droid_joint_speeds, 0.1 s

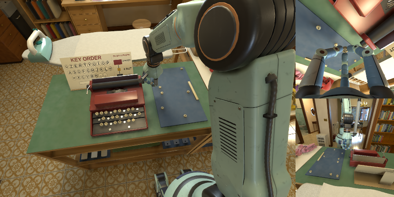R joints -13 25 99 -5 42 2, 509 112 966, 11 -1 -99, 96 25 11, 13, tips 0 -14 147, 13 8 146, -13 8 147. Torso joints 277. Base. Head -8 56. Camera 43 200 1515, 55 -8 -83, -14 -99 0

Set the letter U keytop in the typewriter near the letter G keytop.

[-0.33, -0.12, 0.25, -0.17, -0.14, 0.66, 1.00, 0.000, 0.000, 0.000, 0.000, 0.000, 0.000, 0.000, 0.000, 0.000, 0.000, 0.000, 0.000, 0.00, 0.00, 0.00]
